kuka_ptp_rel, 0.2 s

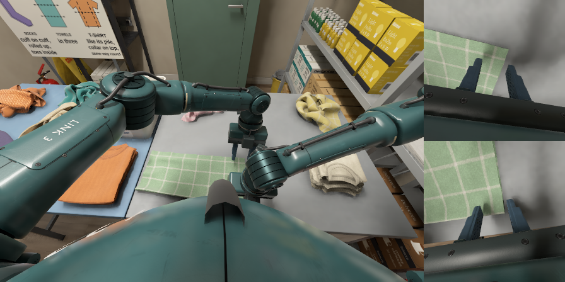R joints 86 29 -118 130 57 -70 111, 304 -77 862, 17 5 -98, -2 -100 -6, 42. L joints 81 -8 -106 58 101 -80 -117, 435 -80 860, -21 5 -98, -4 -100 -5, 42. Torso joints 429. Base. Head 3 51. Camera 105 4 1351, 63 3 -78, 5 -100 0

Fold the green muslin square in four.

R: PTP_REL {A1 -0.43, A2 -0.08, A3 -0.22, A4 -0.33, A5 -0.50, A6 0.16, A7 0.00}
L: PTP_REL {A1 -0.35, A2 -0.14, A3 -0.10, A4 -0.38, A5 -0.19, A6 0.17, A7 -0.19}
